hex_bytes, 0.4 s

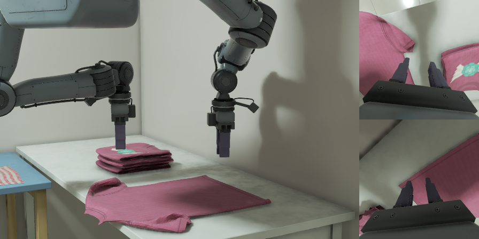R 126 337 1611, 0 100 0, 11 0 -99, 34. L -176 316 1634, 0 100 0, -11 0 99, 50. Base. Camera 437, 0 15 99, 100 0 0

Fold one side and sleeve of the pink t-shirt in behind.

800800800800800800A3A8008008008008008007808E64B2AEB
